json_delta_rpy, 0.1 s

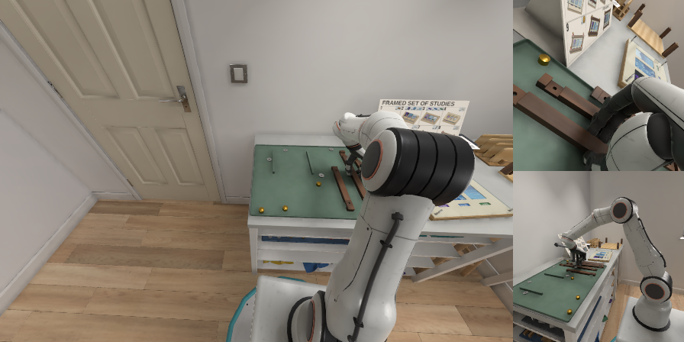R 651 -210 25, 0 0 -100, 13 -99 0, 20, tips 22 47 176, 34 89 177, 9 89 177, -14 57 90, -30 56 82. Base. Camera 22 168 609, 70 10 -71, 15 -99 0

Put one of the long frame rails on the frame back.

{"arm": {"position": {"x": -0.1, "y": -0.1, "z": 2.9}, "grip": 0.04, "thumb": {"thumb_x": 0.0, "thumb_y": 0.9, "thumb_z": -0.2}, "index": {"index_x": 0.1, "index_y": -1.3, "index_z": -0.3}, "ring": {"ring_x": 0.1, "ring_y": -0.1, "ring_z": -1.6}, "little": {"little_x": 0.1, "little_y": 0.1, "little_z": -1.7}}}
